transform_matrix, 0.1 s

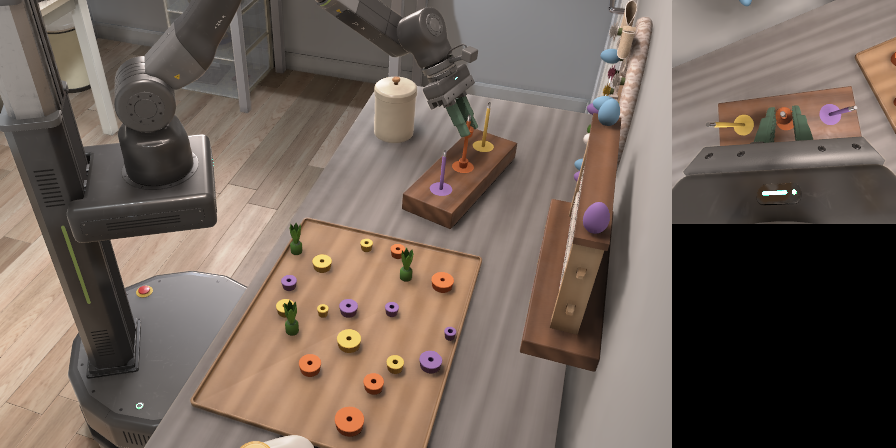R 716 -109 147, 38 -43 -82, -75 -66 0, 23. Base. Camera 229 -1293 934, 13 76 -64, 98 -18 -1
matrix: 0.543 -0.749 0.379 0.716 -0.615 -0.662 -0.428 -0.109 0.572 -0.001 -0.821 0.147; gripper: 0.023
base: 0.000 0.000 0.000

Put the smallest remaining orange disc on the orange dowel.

matrix: 0.543 -0.749 0.380 0.717 -0.615 -0.663 -0.427 -0.109 0.572 -0.002 -0.820 0.112; gripper: 0.001
